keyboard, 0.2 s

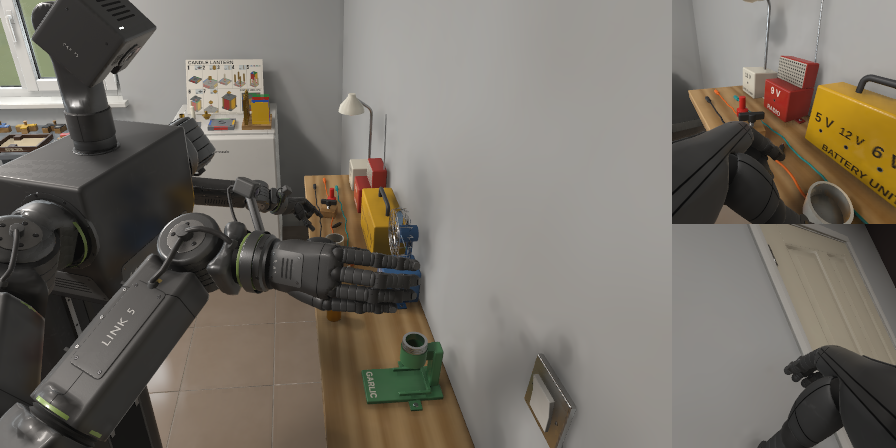R 54 290 423, 92 24 32, 39 -38 -84, 81, tips 13 -10 103, 18 89 104, 3 90 105, -11 90 102, -24 88 86. L -50 715 1252, 72 67 -19, -26 0 -97, 48, tips 13 3 105, 13 -78 107, 5 -37 63, -8 -34 56, -17 -33 50. Base. Camera 791, 1 50 87, 100 -1 0

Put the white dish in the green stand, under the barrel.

L> d18 f15 s8
